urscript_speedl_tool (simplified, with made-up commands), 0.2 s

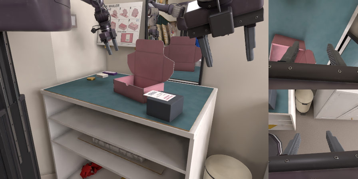R 188 50 357, 45 82 35, 85 -26 -46, 60. L -127 126 1111, 29 95 10, 42 -22 88, 66. Base. Camera 343, 0 32 95, 100 -1 0

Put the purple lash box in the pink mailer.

right: speedl(in_tool([0.000, 0.000, 0.000, 0.00, 0.00, 0.00]), a=5)
right: rq_move(115)
left: speedl(in_tool([0.198, 0.124, 0.072, -0.10, 0.46, 0.08]), a=5)
left: rq_move(92)
set_base([0.000, 0.000, 0.00])
